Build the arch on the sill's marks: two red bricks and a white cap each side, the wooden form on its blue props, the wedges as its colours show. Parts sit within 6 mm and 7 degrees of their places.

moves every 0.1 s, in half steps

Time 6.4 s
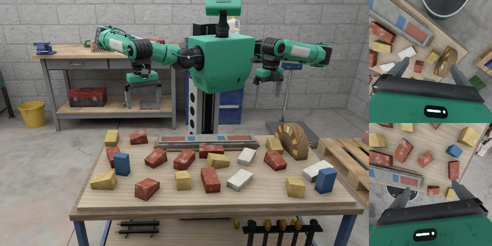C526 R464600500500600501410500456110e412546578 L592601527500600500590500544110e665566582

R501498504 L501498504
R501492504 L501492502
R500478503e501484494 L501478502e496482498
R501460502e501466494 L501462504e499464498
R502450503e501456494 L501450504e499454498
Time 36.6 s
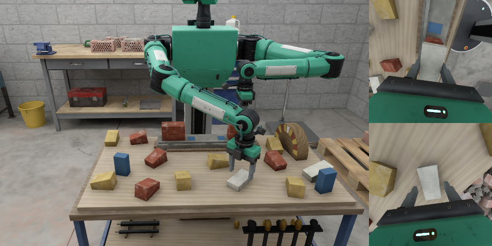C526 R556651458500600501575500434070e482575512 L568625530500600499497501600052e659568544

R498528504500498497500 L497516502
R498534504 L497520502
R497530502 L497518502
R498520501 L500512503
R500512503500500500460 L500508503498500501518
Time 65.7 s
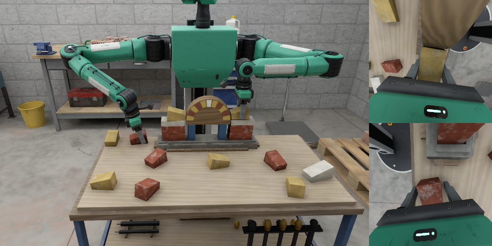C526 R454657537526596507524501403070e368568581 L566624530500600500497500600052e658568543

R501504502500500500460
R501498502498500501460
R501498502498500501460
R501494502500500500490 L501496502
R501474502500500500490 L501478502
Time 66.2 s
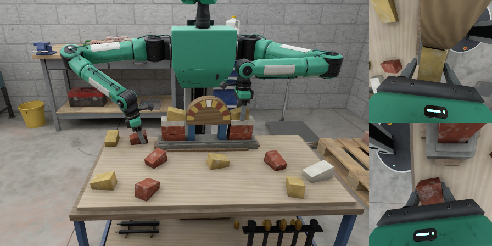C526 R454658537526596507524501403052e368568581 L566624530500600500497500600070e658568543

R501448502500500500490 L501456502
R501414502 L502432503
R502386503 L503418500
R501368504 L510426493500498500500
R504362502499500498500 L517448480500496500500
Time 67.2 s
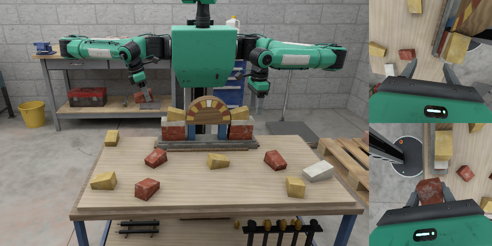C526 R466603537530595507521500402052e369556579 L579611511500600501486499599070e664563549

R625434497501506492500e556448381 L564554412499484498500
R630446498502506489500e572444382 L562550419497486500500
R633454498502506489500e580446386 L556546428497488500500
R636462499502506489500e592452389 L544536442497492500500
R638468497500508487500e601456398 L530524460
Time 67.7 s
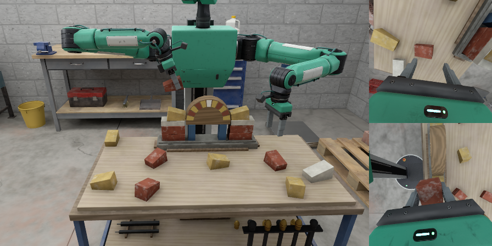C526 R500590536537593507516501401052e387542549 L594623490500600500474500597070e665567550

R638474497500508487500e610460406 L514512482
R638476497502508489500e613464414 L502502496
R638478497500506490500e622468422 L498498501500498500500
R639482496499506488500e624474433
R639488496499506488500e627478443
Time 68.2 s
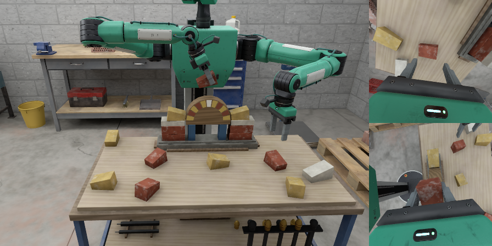C526 R536585534546589505510500400052e418532527 L596625488500600500473500596070e665567550

R636496496500506490500e629484452
R629512496501506492500e622496459
R615534497500506493500e611514465
R579564496498504494500e581532472
R540586497499502496500e546542478
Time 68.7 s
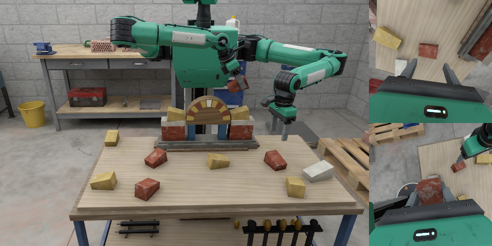C526 R567592533551586503505500400052e447532516 L597625488500600500473500596070e665567550

R510582497e521542485
R497564500e510532490
R496534501
R497510502
hold
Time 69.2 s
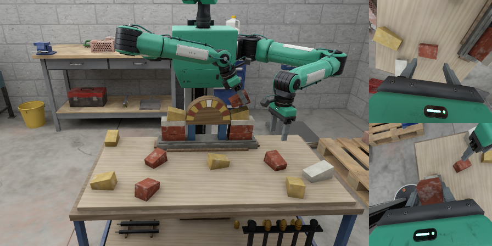C526 R568606532552585503505501400052e451538514 L596625488500600500473500596070e665567550

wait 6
R495498504 L495496504
hold
hold
L497498502
hold
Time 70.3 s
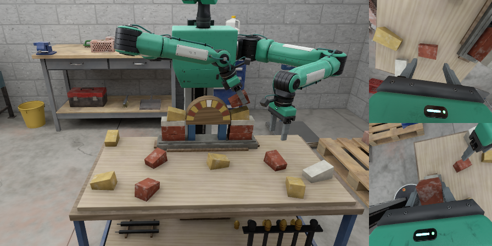C526 R568606533552585503505501400052e450538514 L596625488500600500473500596070e665567550

R497498500
R496510498499502498500
R496522498
R493526500
R493522500
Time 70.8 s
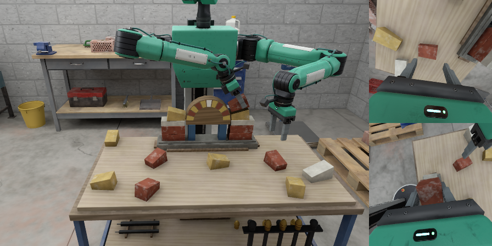C526 R568611532553585502504500400052e450541513 L596625488500600500473500596070e665567550

R494514502
R494510502500500500518
hold
hold
hold
R497496502 L496498501
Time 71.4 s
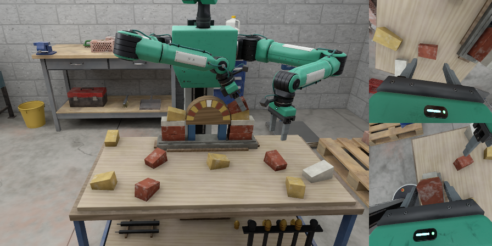C526 R567613532553585503504500400070e450543513 L596625488500600500473500596070e665567550

R491478502 L484500502
R484452502 L468504501
R478418501e472456516 L448508501
R476396501498502501500 L432510498
R468398497500512503500 L419514498
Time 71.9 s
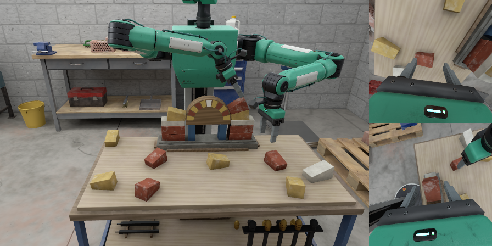C526 R562595531552585501502500400070e444534516 L584628487500600500473500596070e659569544

R455420486501524504500 L409518498
R429458468502540509500e442454533 L402520498
R403494453502552513500e430462537 L400518497
R389518448505560514500e432476536 L400518497497500500500
R389528448506568515500e441482531 L400520497
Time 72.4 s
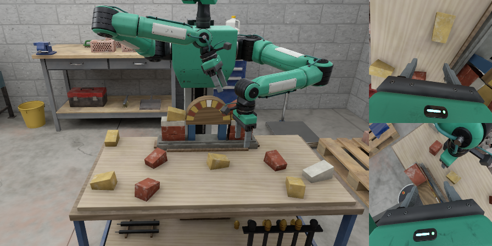C526 R540590521540590483460501408070e429523525 L558633486500600500473500596070e642572531

R393536450509572516500e455486526 L403522497
R399538455511574514500e464492522 L409524498
R402538456512576513500e470498517 L424526499
R405540459514576512500e474504512 L440528500
R406542460516576511500e474510509 L464528499
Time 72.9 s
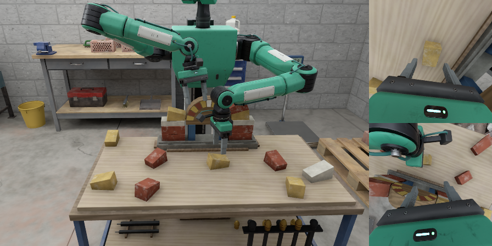C526 R513601509513596476410501455070e418521531 L538641485501600499474501596070e623577522

R408544464516576508500e472518509 L486528501
R409546465518576504500e467524509 L498518501
R411546464518574501500e464528509
R410552462517574500500
R411560464516572498500
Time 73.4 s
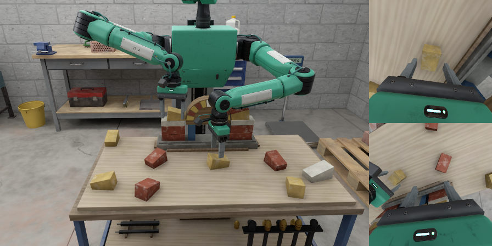C526 R489614498498599489403501523070e408527535 L537644485500600499474501596070e621579522

R415570466515566496500
R425582469514560495500e471548504
R447598479511548494500
R473604490506536495500e495566484
R490588497502520499500e497574482
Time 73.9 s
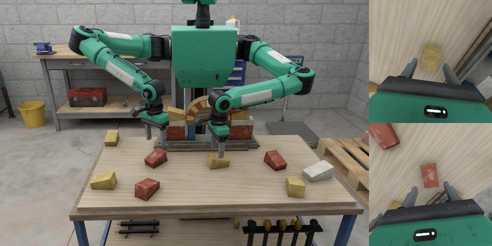C526 R474639492500600500423500564070e401542535 L537644485500600499474501596070e621579522

R500562500e504552485
R501532502e507524490
Re504510495
hold
hold
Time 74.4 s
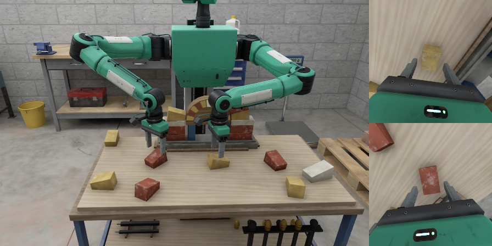C526 R474645492500600499424501565070e401549534 L537644485500600499474501596070e621579522

hold
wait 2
R502498503
R505498504 L502498503
R507498502 L504498502
hold
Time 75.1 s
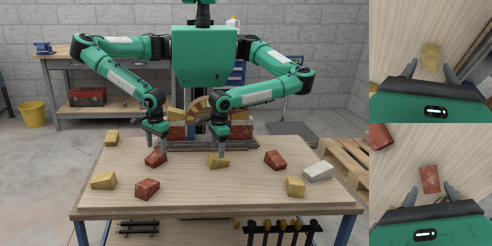C526 R475645492500600499424501565070e401549533 L537644485500600499474501596070e622579522

hold
L502498503
hold
R501506502
R498524501
R498538501501500502500
R498542501
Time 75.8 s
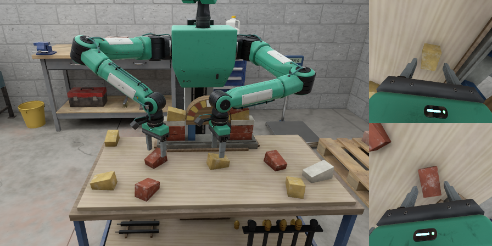C526 R475650492500600500424500565070e402551532 L537644485500600499474501596070e622579522

R501540502e513518488
R501534502
R502526503
R501516504
R501508502500500500460
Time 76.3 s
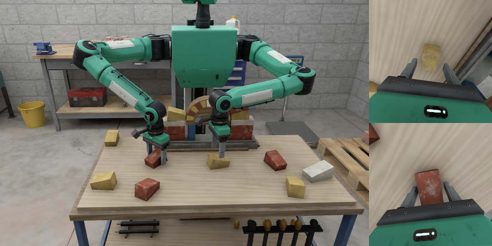C526 R475658492499600500424500565070e404555530 L537644485500600499474501596070e622579522

R501502502500500500460
R501498502500500500460
R501498502500500500490
R501488502500500500490
R501468502500498500490
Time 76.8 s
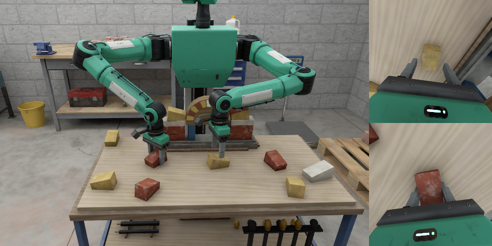C526 R475658492500600500424499564052e404555530 L537644485500600499474501596070e622579522

R505438504500490500500
R512410506502472499500e493460510
R523400508505452496500e500456507
R530406507509432496500e512462499
R534416509510420497500e521470492
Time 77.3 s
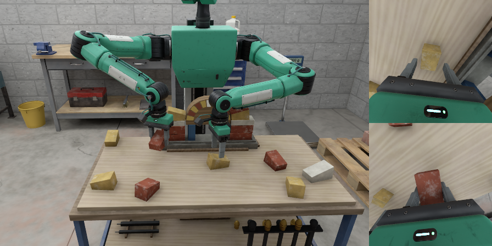C526 R479636493501600505404500529052e402546533 L537644485500600499474501596070e622579522

R534422509512416499500e523476488
R532428509510416500500e526480485
R529432509511416502500e534478482
R527432510510414503500e538476481
R528432511509414506500e538476481 L501498502
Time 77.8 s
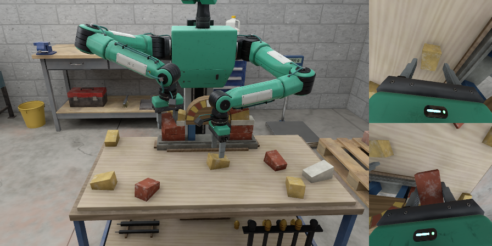C526 R487618495493599513412500453052e409539530 L537644485500600499474501596070e622579522

R528434511509414506500e541474482
R528434514509414508500e542472483
R527434523506416508500e542466489
R528438534504418509500
R521456552504422509500
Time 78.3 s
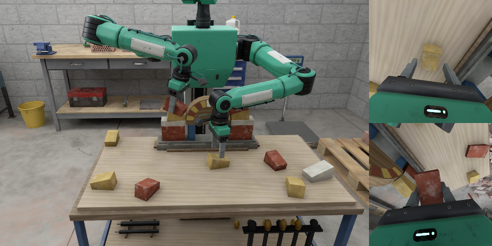C526 R494602501477597507470500404052e419531527 L537644485500600499474501596070e622579522

R510490574502428509500
R501518592500444507500e501496502
R496528605501468504500e498500501
R497526600e499504498
R498520578e500504497
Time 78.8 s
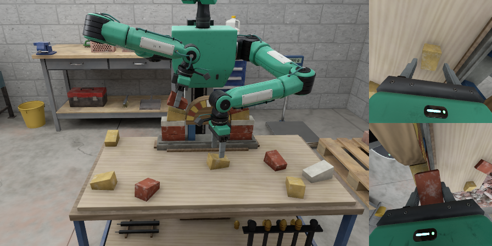C526 R494607525472596499505500400052e420529527 L537644485500600499474501596070e622579522

R498512551e499504498
R499504523e497504500
R500498507502500499500e497504500
Re497502500
hold
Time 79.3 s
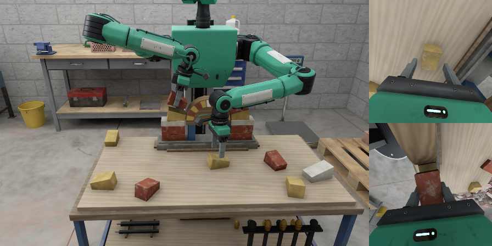C526 R493608529472596500505501400052e419529527 L537644485500600499474501596070e622579522

hold
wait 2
R504508502 L501518502
R504516502499502498500 L501536502500502500500
R506520501 L500546503
R507518502499500498500 L500542503501500502500
